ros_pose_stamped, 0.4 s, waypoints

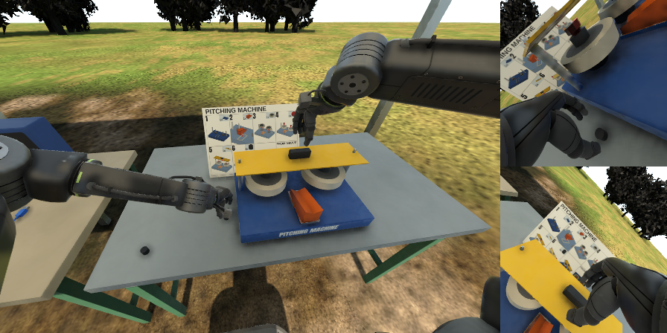R 504 -201 309, 0 0 -100, 100 7 0, 47, tips 13 9 105, 17 69 106, 3 69 105, -11 69 102, -23 71 92. L 476 29 61, -1 0 -100, -90 43 0, 46, tips 13 -10 105, 20 -68 106, 5 -68 105, -8 -34 56, -18 -33 50. Base. Camera 137 -12 542, 74 -10 -66, -13 -99 0
right_pose: {position: {x: 0.5040, y: -0.2014, z: 0.3088}, orientation: {x: 0.683, y: 0.730, z: -0.002, w: 0.000}}
right_gripper: {position: 0.0468}
right_thumb: {thumb_x: 0.0126, thumb_y: 0.0094, thumb_z: 0.1046}
right_index: {index_x: 0.0171, index_y: 0.0687, index_z: 0.1056}
right_middle: {middle_x: 0.0030, middle_y: 0.0690, middle_z: 0.1054}
right_ring: {ring_x: -0.0105, ring_y: 0.0694, ring_z: 0.1019}
right_little: {little_x: -0.0232, little_y: 0.0708, little_z: 0.0916}
left_pose: {position: {x: 0.4759, y: 0.0293, z: 0.0612}, orientation: {x: 0.534, y: -0.846, z: -0.001, w: 0.003}}
left_gripper: {position: 0.0458}
left_thumb: {thumb_x: 0.0128, thumb_y: -0.0100, thumb_z: 0.1047}
left_index: {index_x: 0.0196, index_y: -0.0684, index_z: 0.1056}
left_middle: {middle_x: 0.0053, middle_y: -0.0683, middle_z: 0.1053}
left_ring: {ring_x: -0.0082, ring_y: -0.0337, ring_z: 0.0557}
left_little: {little_x: -0.0180, little_y: -0.0329, little_z: 0.0504}
base: {forward: 0.0000, left: 0.0000, turn_left: 0.000}

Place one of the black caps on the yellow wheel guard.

right_pose: {position: {x: 0.5037, y: -0.2012, z: 0.3089}, orientation: {x: 0.683, y: 0.730, z: -0.002, w: 0.000}}
right_thumb: {thumb_x: 0.0127, thumb_y: 0.0094, thumb_z: 0.1045}
right_index: {index_x: 0.0171, index_y: 0.0689, index_z: 0.1056}
right_middle: {middle_x: 0.0030, middle_y: 0.0690, middle_z: 0.1053}
right_ring: {ring_x: -0.0105, ring_y: 0.0695, ring_z: 0.1018}
right_little: {little_x: -0.0233, little_y: 0.0704, little_z: 0.0913}
left_pose: {position: {x: 0.4771, y: 0.0296, z: 0.0523}, orientation: {x: 0.536, y: -0.844, z: 0.000, w: 0.001}}
left_gripper: {position: 0.0444}
left_thumb: {thumb_x: 0.0128, thumb_y: -0.0115, thumb_z: 0.1047}
left_index: {index_x: 0.0196, index_y: -0.0670, index_z: 0.1056}
left_middle: {middle_x: 0.0053, middle_y: -0.0669, middle_z: 0.1053}
left_ring: {ring_x: -0.0080, ring_y: -0.0338, ring_z: 0.0560}
left_little: {little_x: -0.0178, little_y: -0.0329, little_z: 0.0506}
base: {forward: 0.0001, left: -0.0001, turn_left: 0.000}
